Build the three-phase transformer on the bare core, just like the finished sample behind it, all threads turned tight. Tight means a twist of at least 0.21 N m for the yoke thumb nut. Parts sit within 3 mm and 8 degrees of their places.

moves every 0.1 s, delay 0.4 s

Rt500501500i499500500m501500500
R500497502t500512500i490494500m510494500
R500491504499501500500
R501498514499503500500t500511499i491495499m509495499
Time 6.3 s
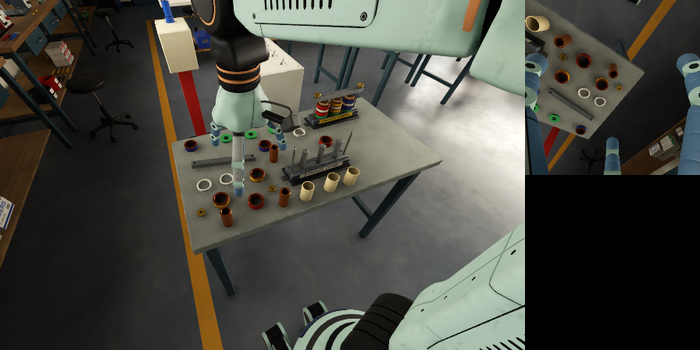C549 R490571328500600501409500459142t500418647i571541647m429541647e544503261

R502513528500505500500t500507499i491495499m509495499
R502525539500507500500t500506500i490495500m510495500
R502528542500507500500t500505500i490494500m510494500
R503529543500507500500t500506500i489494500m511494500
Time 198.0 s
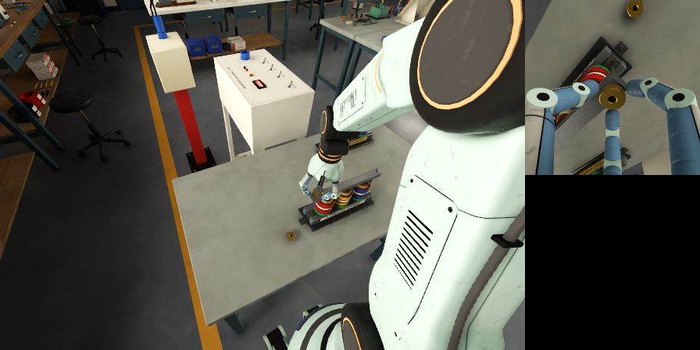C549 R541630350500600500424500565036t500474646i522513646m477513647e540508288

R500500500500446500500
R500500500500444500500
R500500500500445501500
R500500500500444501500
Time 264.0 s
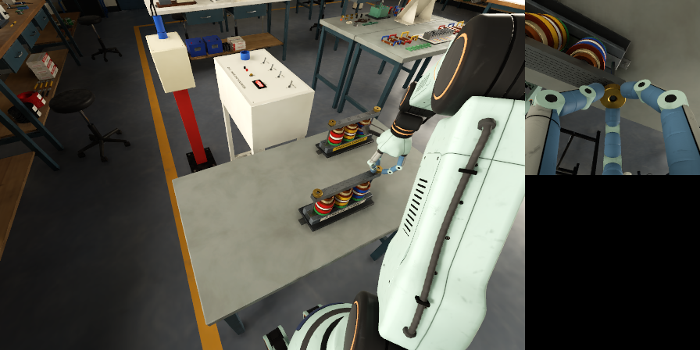C549 R596630375500600500598500520021t500481646i517509646m484510646e563522310

hold
R500498501500513500500
R500498501500523500500
R500498501500517500500i475492486m518484488
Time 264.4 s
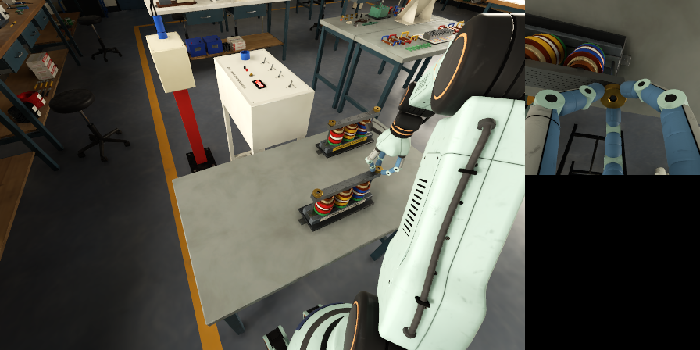C549 R596630375500600500599500511022t500481646i517508646m485510646e562522310

hold
Ri475495486m518481486
hold
hold
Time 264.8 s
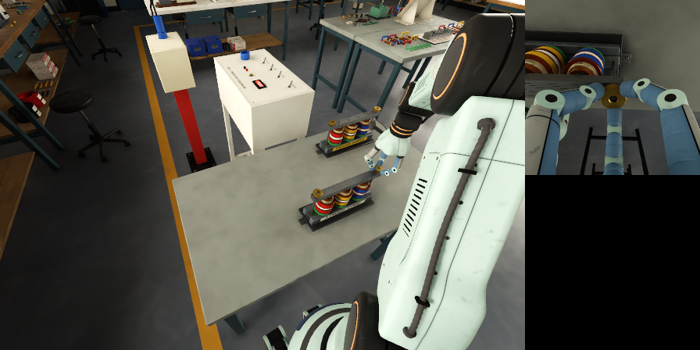C549 R596630375500600500599500489021t500482646i517507646m485512646e562522310

hold
Ri474496486m518480486
R500497499
hold
Ri474497486m517479486
R500497499501501500500
hold
R500497499500512500500
R500498499499532500500
R500498499500535500500t501516492i473498486m518479486
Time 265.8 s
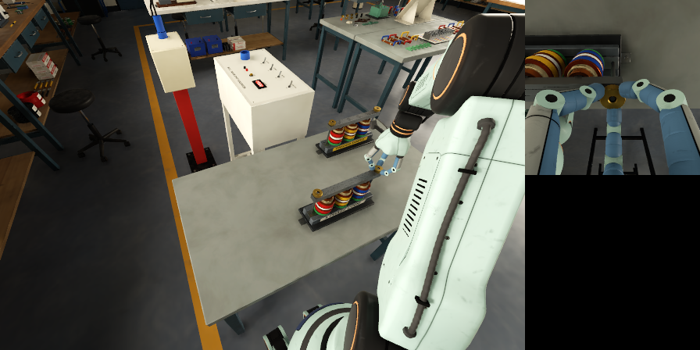C549 R596630375500600500599500489021t500482646i517507646m484511646e562522310

R500498499500520500500
Rt501516492i472501486m516478486
hold
R500498498
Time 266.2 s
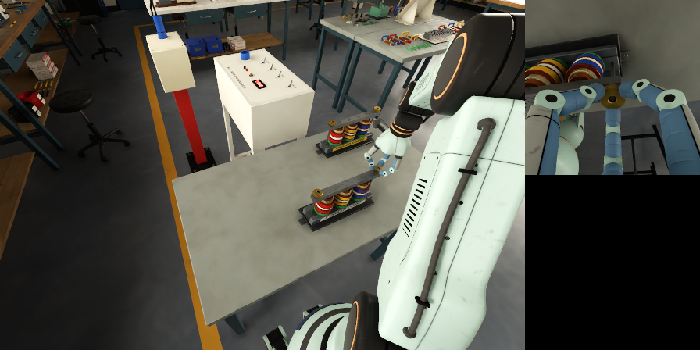C549 R596630375500600500592500461021t500482645i517506645m484511646e562522310

R500498498500505500500
R500498498500511500500t501516492i472502486m517476485
R500498498500512500500
hold
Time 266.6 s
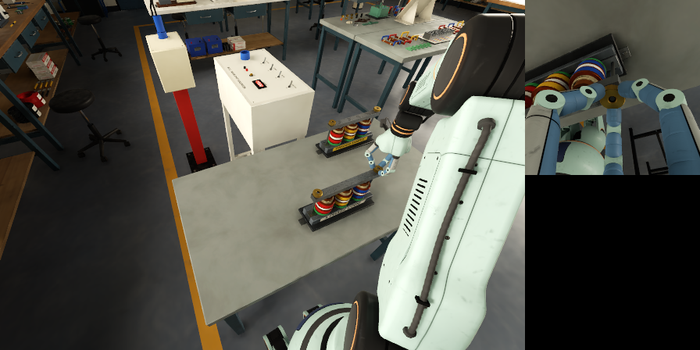C549 R596630375500600500588500453021t500482645i517506645m484511646e562522310

R500498498500503500500t501516492i472503486m516476485
hold
hold
R499499498t500508497i485501494m510488494
